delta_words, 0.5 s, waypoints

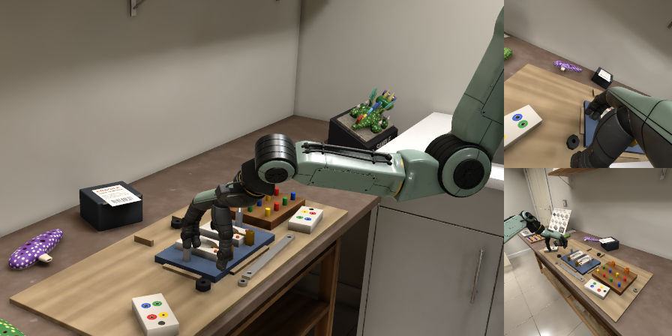R -61 579 1142, -12 99 -5, -62 -4 78, 81, tips 19 7 149, 31 107 150, 8 106 150, -14 49 79. Base. Camera 1477, 2 33 94, 100 -5 0

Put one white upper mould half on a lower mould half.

R left 40 down 6 near 50 tipaway 2 ccw 37 tipright 3 close 1t500500500i500499500m500498500r500500500 B499500500
